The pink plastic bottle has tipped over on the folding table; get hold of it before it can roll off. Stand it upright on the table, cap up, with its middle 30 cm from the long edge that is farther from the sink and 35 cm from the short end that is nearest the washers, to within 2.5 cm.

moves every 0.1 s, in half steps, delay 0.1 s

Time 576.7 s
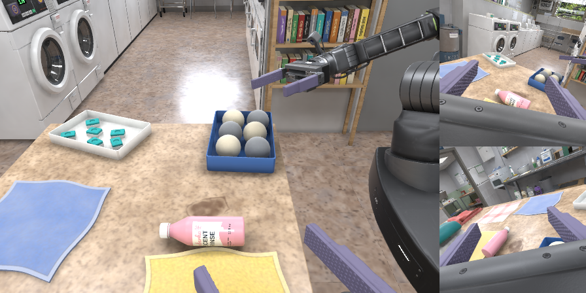C534 R526581434417507445447520583110e661545462 L507565301457507590590503543110e618536242

hold
R491500504501504498500
R478498509503508495500
R461498511504514488500
R444496514505522485500
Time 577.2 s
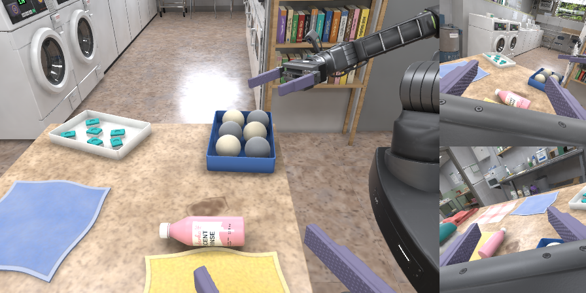C534 R523580436415510449451520585110e660544463 L507565301457507590590503543110e618536242

R431496512509526482500
R425496507510526480500
R421496496513526480500
R421496484514528478500
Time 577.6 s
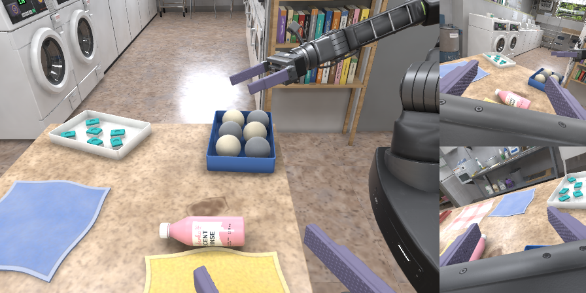C534 R505580437409528468473519594110e647536469 L507565301456507590590503543110e618536242

R423498465512526477500
R427500449513524475500e378422494
R435506433514520473500e370398456
R447512419511516474500e375388419
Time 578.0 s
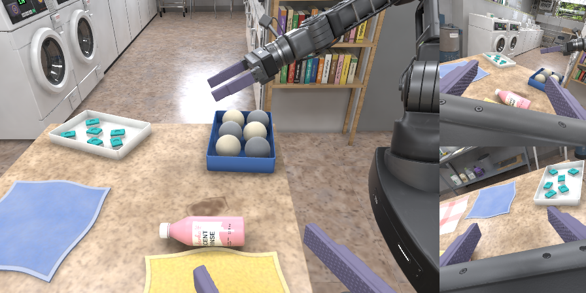C534 R490580429412545485491514599110e628526470 L507565301456507590590503543110e618536242

R461516417510512476500e395394388
R475518422507508477500e421408368
R484520425506506479500e444424346
R491522426506504480500e458444344
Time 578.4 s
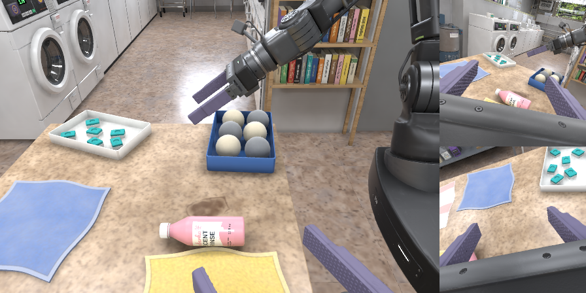C534 R482584409422562496501508600110e603499438 L507565301456507590590503543110e618536242

R497528427504502479500e462470377
R501528422505500478500e460488415
R509540417503500472500
R519546409501500471500
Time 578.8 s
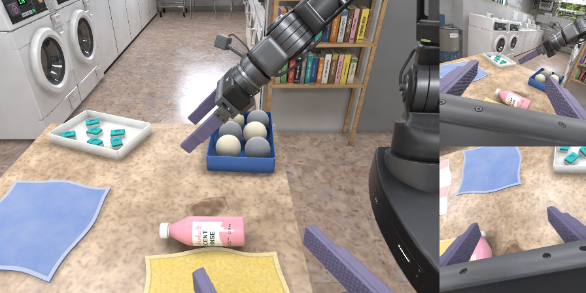C534 R481592391434575500504504600110e594495416 L507565301456507590590503543110e618536242

R527546408501500471500
R532544415503498472500
R534542425502498474500
R534536439501498476500
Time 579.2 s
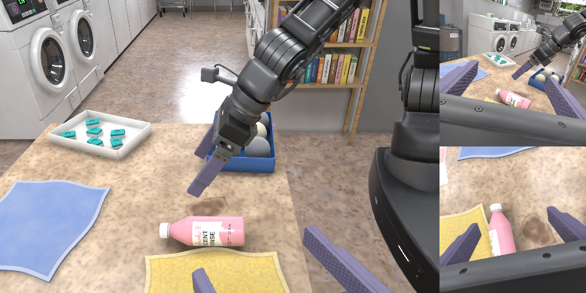C534 R487601374449586501503501600110e586497407 L507565300456507590590503543110e618536242

R528528454500498482500
R519516472499498488500e480510494
R510506489
hold
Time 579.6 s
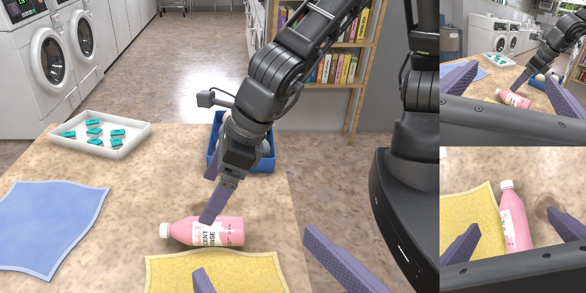C534 R491606365460592501502500600110e580500403 L507565301457507590590503543110e618536242

hold
hold
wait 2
R503496504
hold
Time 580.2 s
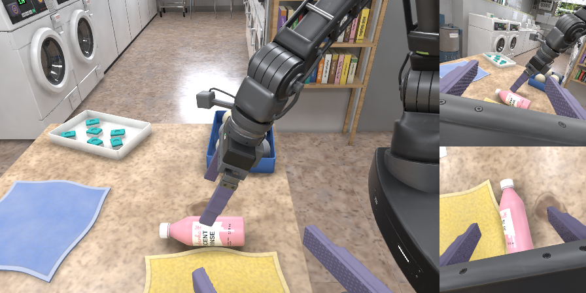C534 R491606365460592501502500600110e580500403 L507565301457507590590503543110e618536242

R503498504
hold
hold
R499512502499500493500
R497524501499500484500e459518506
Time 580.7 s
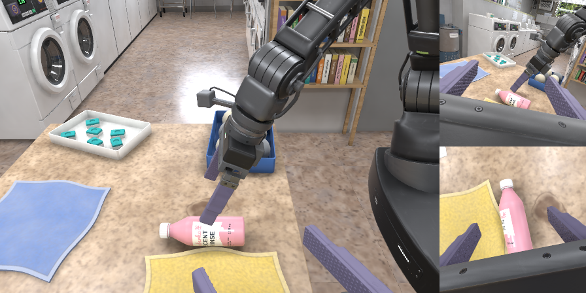C534 R492606365460592501502500600110e579501403 L507565301457507590590503543110e618536242

R496536500501500476500e442528509
R496542503500500473491e434536507
R497544501499500470500e434542507
R500542500498500470500e434548507
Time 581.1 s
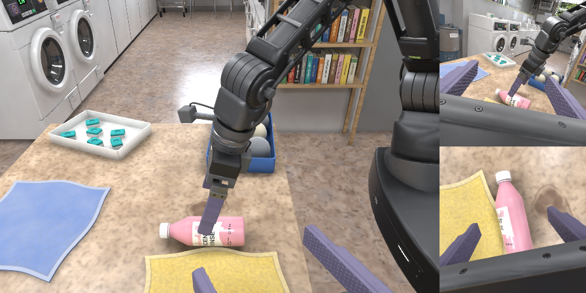C534 R490615365478598501503499600110e565508404 L507565301456507590590503543110e618536242

R502544501498500470492e436554508
R504544502498500472492e440556508
R505542503497500479492e451550509
R504538502498500486492e461542510
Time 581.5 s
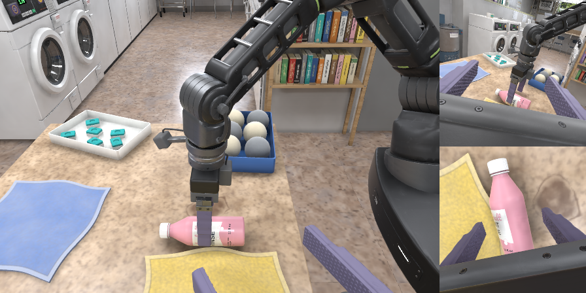C534 R490625365500600500502500600090e553520406 L507565301456507590590503543110e618536242

R504530502499500493493e475530510
R502520501e486518506
R502508501
hold
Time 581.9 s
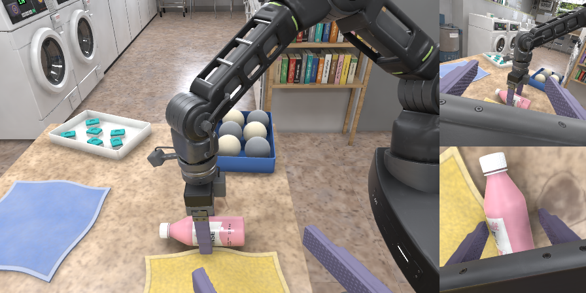C534 R491631365506600500502500600083e549524408 L507565301457507590590503543110e618536242

hold
R501500503500500500492
hold
R502498501500500500492
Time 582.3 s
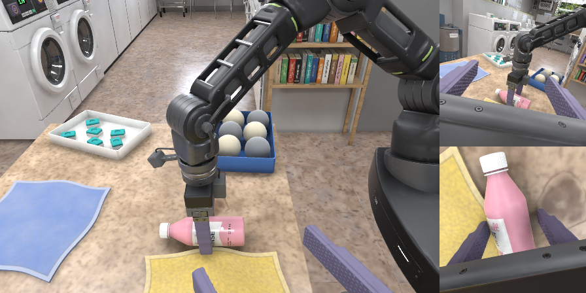C534 R491631365505600500502500600075e549524408 L507565301457507590590503543110e618536242

hold
R502498501500500500492
hold
R503500504500500500492
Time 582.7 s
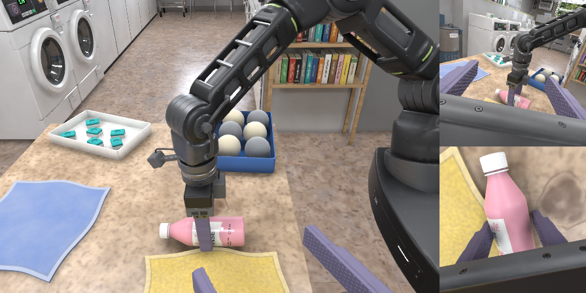C534 R491631365506600500502500600059e549524407 L507565300457507590590503543110e618536242

hold
hold
hold
R501498503499500502492
